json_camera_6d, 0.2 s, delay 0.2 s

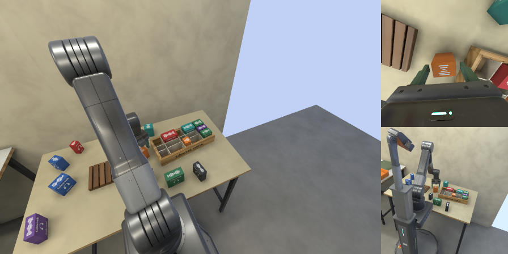R -277 135 863, 0 72 70, 61 -55 57, 77. Base. Camera 769, 0 -72 -70
{"arm": {"position": [-0.277, 0.135, 0.863], "rotation": [-0.792, -0.426, 0.437, 0.611, -0.551, 0.569], "gripper": 0.077}, "base": [0.000, 0.000, 0.000]}

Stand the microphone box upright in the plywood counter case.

{"arm": {"position": [-0.277, 0.136, 0.863], "rotation": [-0.792, -0.427, 0.437, 0.611, -0.551, 0.568], "gripper": 0.052}, "base": [0.000, 0.000, 0.000]}
